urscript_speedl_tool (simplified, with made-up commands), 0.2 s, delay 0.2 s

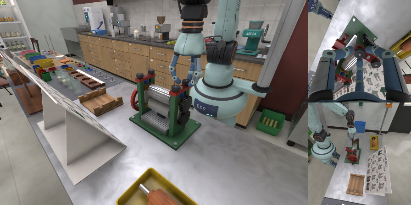R 108 196 465, 0 100 1, -56 1 -83, 34, tips 0 -25 146, 22 12 147, -22 13 147. Base. Camera 424, -1 52 85, 100 1 0

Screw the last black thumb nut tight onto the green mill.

speedl(in_tool([-0.001, -0.001, 0.000, 0.00, -0.01, -2.18]), a=5)
rq_move(192)
set_thumb([0.000, 0.000, 0.000])
set_index([0.000, 0.000, 0.000])
set_middle([0.000, 0.000, 0.000])
set_base([0.000, 0.000, 0.00])
